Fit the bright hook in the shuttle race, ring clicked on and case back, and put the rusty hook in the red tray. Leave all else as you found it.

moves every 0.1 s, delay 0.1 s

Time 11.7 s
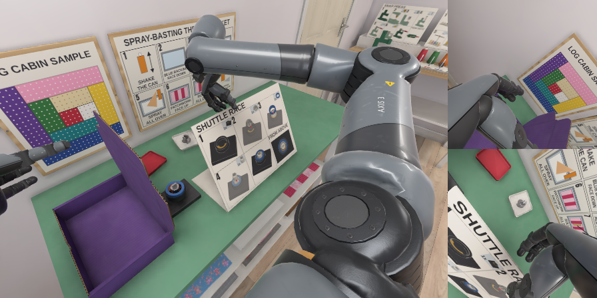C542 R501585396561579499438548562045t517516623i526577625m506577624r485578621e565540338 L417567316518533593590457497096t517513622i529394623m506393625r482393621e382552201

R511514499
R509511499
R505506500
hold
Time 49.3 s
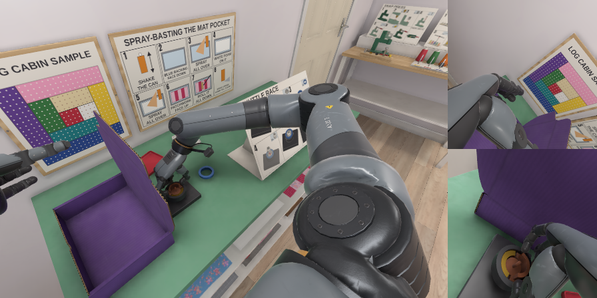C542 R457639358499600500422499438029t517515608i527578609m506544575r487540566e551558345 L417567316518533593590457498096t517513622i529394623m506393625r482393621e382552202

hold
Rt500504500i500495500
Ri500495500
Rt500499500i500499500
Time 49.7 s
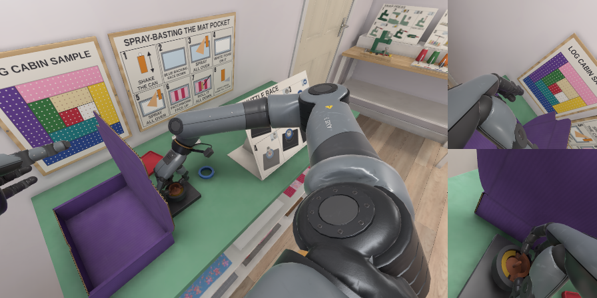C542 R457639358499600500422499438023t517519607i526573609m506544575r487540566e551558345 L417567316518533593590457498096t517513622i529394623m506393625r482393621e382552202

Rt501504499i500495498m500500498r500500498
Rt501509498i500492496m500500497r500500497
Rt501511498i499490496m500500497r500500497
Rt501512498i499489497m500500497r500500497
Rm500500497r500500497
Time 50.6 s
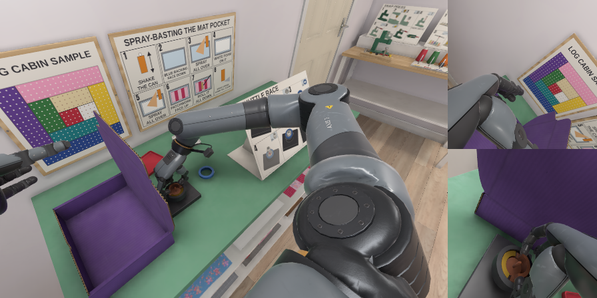C542 R457639358499600500422499438020t517521607i526571609m506544569r487540560e551558345 L417567316518533593590457498096t517513622i529394623m506393625r482393621e382552202

R500488501
R499482501500501500500t502508498i499492497m500500497r500501498
R498480503500502500500t502504499i500495499r500501498
R492483510500508500500m500501498r500501499
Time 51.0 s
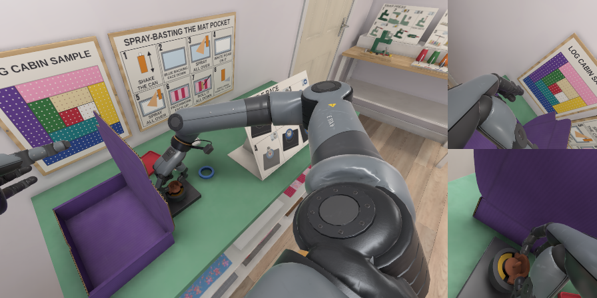C542 R458636357499600499422499438020t516521608i526571609m506544566r487541558e552557345 L417567316518533593590457498096t517513622i529394623m506393625r482393621e382552201

R485489518500514500500r500501499
R480494524500517500500t501506498i499494497r500501500
R478497529500518500500t501507498i499492497
R475499531500518500500t501508498i499491497e480502504
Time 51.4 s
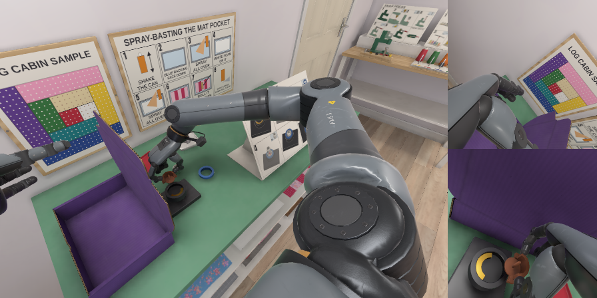C542 R453630363499600499413499450021t517520608i526571609m506545563r486543556e549556346 L417567316518533593590457498096t517513622i529394623m506393625r482393621e382552202

R474502532501518500500t501509497i499490496e476502504
R473504533501518500500t502511497i499489496e474506503
R474507534501518500500e472508502
R474510533501518500500e471508500
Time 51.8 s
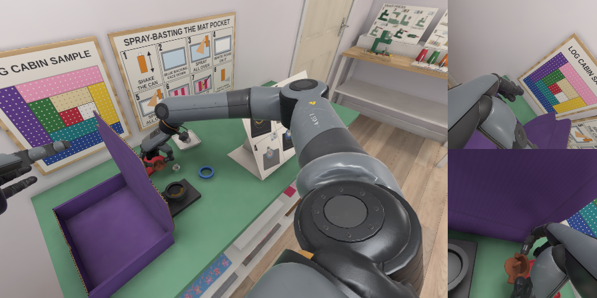C542 R441630378500600499402500478021t516521608i526571609m506545563r486543556e539558347 L417567316518533593590457498096t517513622i529394623m506393625r482393621e382552202

R475513532501517501500e468509499
R477516529501517501500
R480517526501517500500
R484515520501515500500
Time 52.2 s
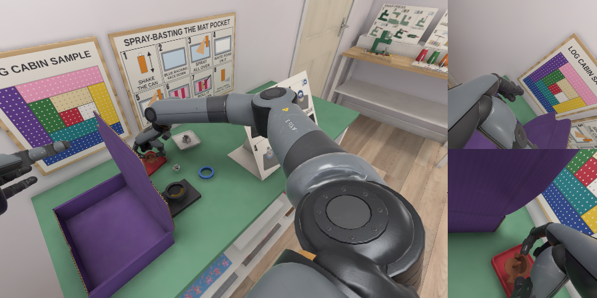C542 R431635390499600499400499501021t517521608i526571609m506545563r486543556e525562346 L417567316518533593590457498096t517513622i529394623m506393625r482393621e382552202

R490512513502511500500
R495507507502506500500
hold
hold
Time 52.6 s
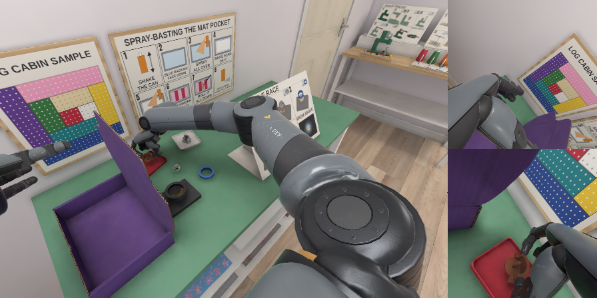C542 R425641398500600500402500520021t517521608i526571609m506545563r486543556e517565345 L417567316518533593590457498096t517513622i529394623m506393625r482393621e382552202

hold
R498505501
R496511502
R497514501
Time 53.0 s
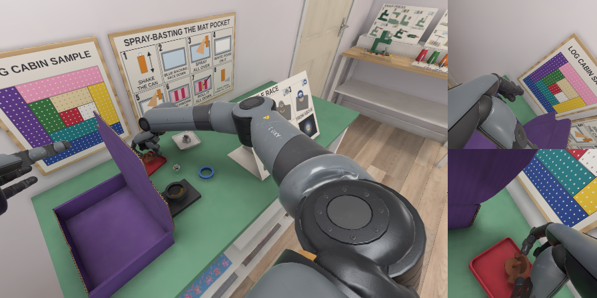C542 R424642398499600500402499521021t517521608i526571609m506545563r486543556e516566344 L417567316518533593590457498096t517513622i529394623m506393625r482393621e382552202

R499513501
R499510500
R499506500
R500504500
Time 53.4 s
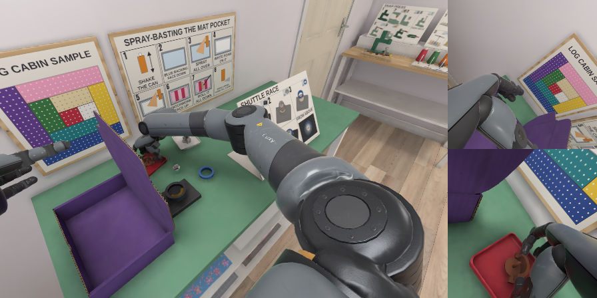C542 R424647399500600500402500521021t517521608i526571609m506545563r486543556e513570343 L417567316518533593590457498096t517513622i529394623m506393625r482393621e382552201

R501503500
R500502500
hold
hold
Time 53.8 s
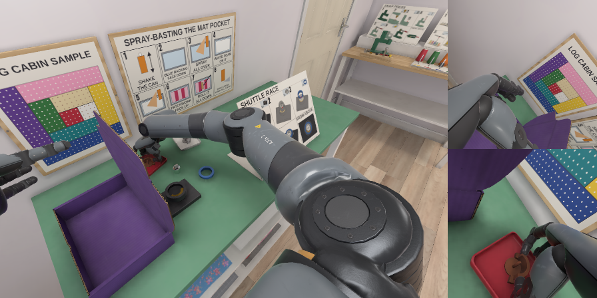C542 R423649399499600500402499521020t516521608i526571609m506545563r486543556e512571342 L417567316518533593590457498096t517513622i529394623m506393625r482393621e382552202

hold
Rt501506498i499494498
Rt500501500i500499500
Rt500499500i500501500
Rt500498500i500502500
Rt500497500i500502500
Rt500497500i500502500
Rt501495501i501505500m500499504r500499504
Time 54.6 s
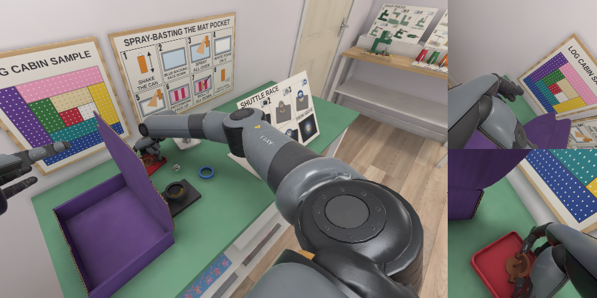C542 R423649399499600500402499521024t516519608i526573609m506545563r486543556e512571342 L417567316518533593590457498096t517513622i529394623m506393625r482393621e382552202

Rt501497500m500500506r500499505
Rm500500506r500499505
Rm500500506r500499505
Rm500500505r500499505
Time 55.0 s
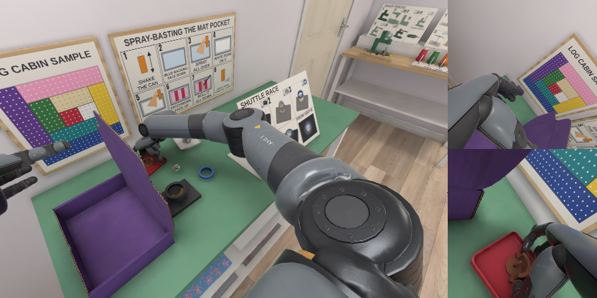C542 R423649399499600500402499521030t517515608i527578609m506544569r487542561e512571342 L417567316518533593590457498096t517513622i529394623m506393625r482393621e382552202

Rm500500504r500499504
hold
hold
R500494500
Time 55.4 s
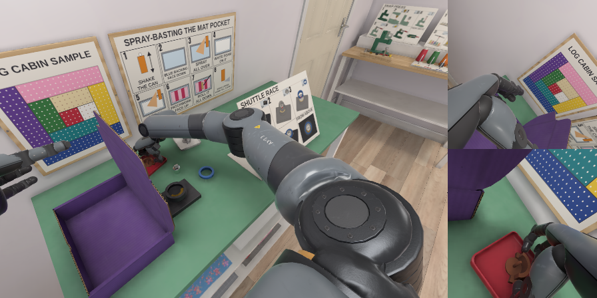C542 R423649399499600500402499521030t517515608i527578609m506544574r487540566e512571342 L417567316518533593590457498096t517513622i529394623m506393625r482393621e382552202

R501487500
R502482501500501500500
R503481503500503500500
R508484509500509500500e512485505
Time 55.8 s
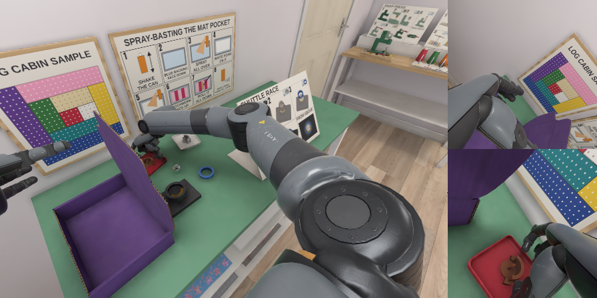C542 R424643399499600500402499522030t517515608i527578609m506544575r487540567e514568343 L417567316518533593590457497096t517513622i529394623m506393625r482393621e382552202

R515489516500514500500e513483505
R520492522500517500500
R523494525500518501500
R525496527500518501500
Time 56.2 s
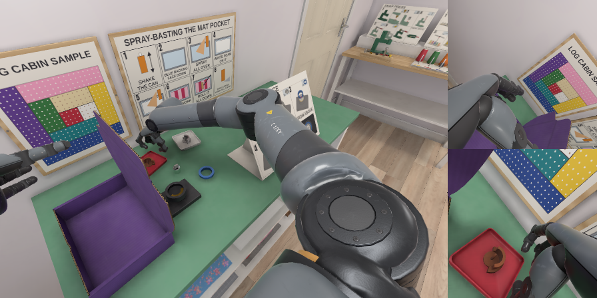C542 R430639407499600501409499542030t517515608i527578609m506544575r487540567e519562346 L417567316518533593590457498096t517513622i529394623m506393625r482393621e382552202

R526497528500518500500
R526499529500518500500
R526500529500517500500
R527503528500517499500e499500500
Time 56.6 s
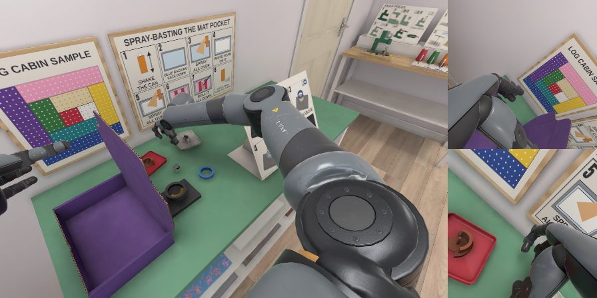C542 R442638419499600500424499565030t517515608i527578609m506544575r487540567e523561346 L417567316518533593590457498096t517513622i529394623m506393625r482393621e382552202

R526503528501518500500
R523504526501518500500
R521507523500517500500
R516506518500515500500
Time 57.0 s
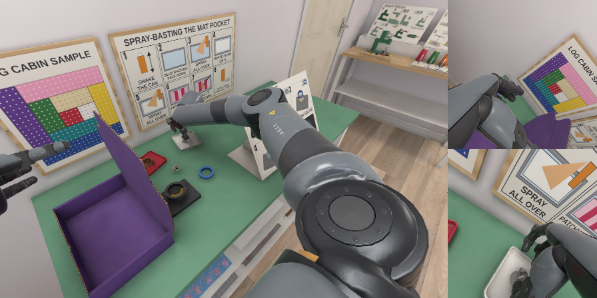C542 R452640431499600500443499582030t517515608i527578609m506544575r487540567e523562346 L417567316518533593590457498096t517513622i529394623m506393625r482393621e382552202

R511505513501512499500
R506503507501506499500
R502501502501502500500
hold
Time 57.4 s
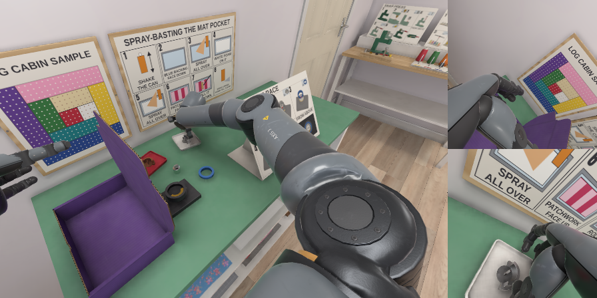C542 R456641436499600501456499590030t517515608i527578609m506544575r487540567e520565345 L417567316518533593590457498096t517513622i529394623m506393625r482393621e382552202

hold
R500504499
R501508498499500500500
R501510498
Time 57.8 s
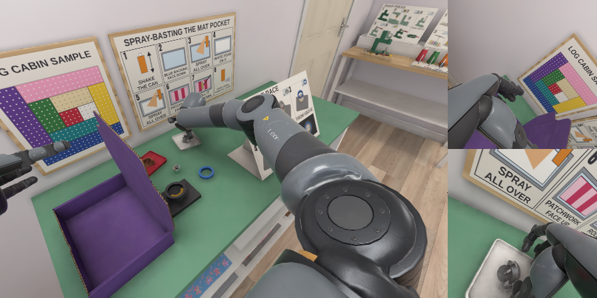C542 R456643435499600501456499590030t517515608i527578609m506544575r487540567e520565345 L417567316518533593590457498096t517513622i529394623m506393625r482393621e382552202

R501509499
R501509499
R500510499
R500509500
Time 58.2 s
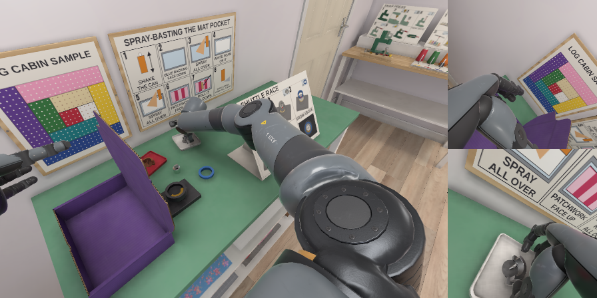C542 R457647435499600500456499590030t517515608i527578609m506544575r487540567e519568345 L417567316518533593590457498096t517513622i529394623m506393625r482393621e382552202

R500506500
R499503500
hold
hold
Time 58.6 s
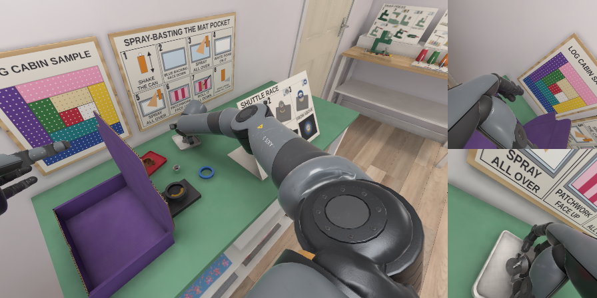C542 R457649435499600500456499590030t517515608i527578609m506544575r487540567e517570344 L417567316518533593590457498096t517513622i529394623m506393625r482393621e382552202

hold
Rt500505500i499495500
hold
Ri499495500
Rt500503500i499495500
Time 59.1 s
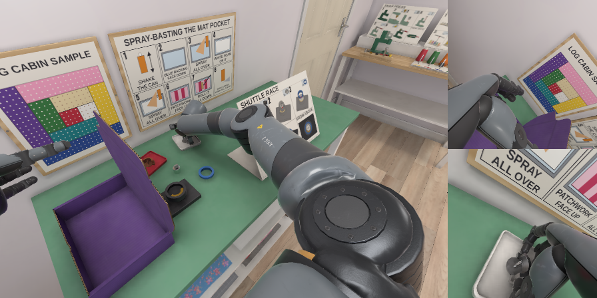C542 R457649435499600500456499590024t517519608i526574609m506544575r487540567e517570344 L417567316518533593590457498096t517513622i529394623m506393625r482393621e382552202

Rt500498500i500499500
Rt501502499i500496498m500500499r500500499
Rt501508498i500492497m500500497r500500497
Rt501512497i499490496
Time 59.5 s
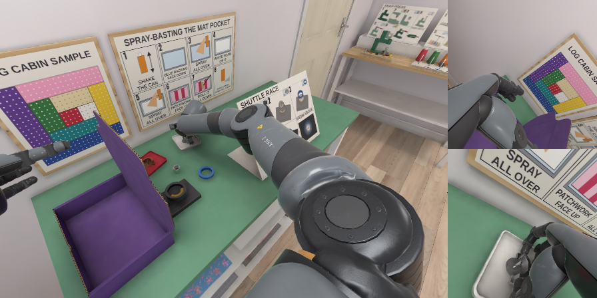C542 R457649435499600500456499590023t517518608i526572609m506544574r487540566e517570344 L417567316518533593590457498096t517513622i529394623m506393625r482393621e382552202

Rt501510498m500500497r500500497
Rt501512497i499489496m500500497r500500497
Rm500500497r500500497
Rt502512497m500500497r500500497
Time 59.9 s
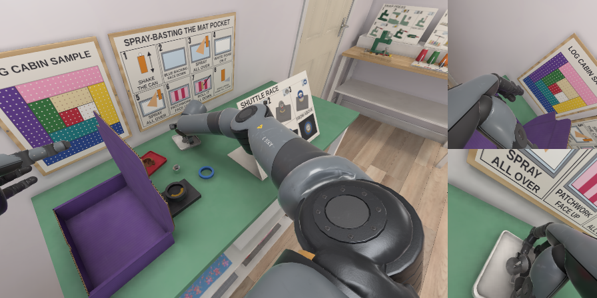C542 R457649435499600500456499590021t516520608i526571608m506544570r487541562e517570344 L417567316518533593590457498096t517513622i529394623m506393625r482393621e382552202

Rm500500497r500500497
R501496500
R501490500m500500497r500501498
R500484499
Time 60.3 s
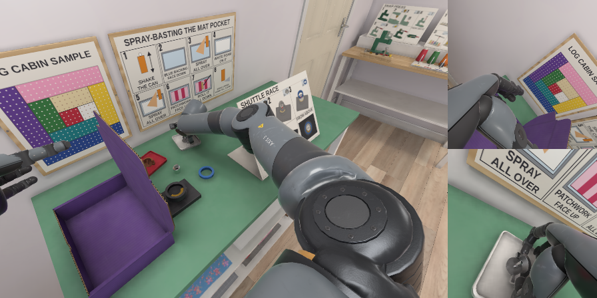C542 R457649435499600500456499590020t516521608i526571608m506544567r487541559e518570344 L417567316518533593590457498096t517513622i529394623m506393625r482393621e382552201

R499480498500499499500e509482504
R500480494500494499500m500501498r500501499
R500484487500488500500
R500487481500483501500
